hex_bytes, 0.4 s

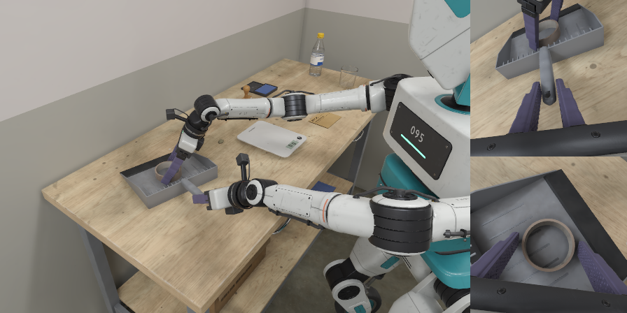R -205 679 887, -50 86 2, 3 0 100, 99. L -85 655 726, -59 57 57, 78 25 57, 26. Camera 703, 1 58 82, 100 -1 0

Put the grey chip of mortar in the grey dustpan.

8D78685EB8007AC7FF6F37FF7FF7FF800800800FFF
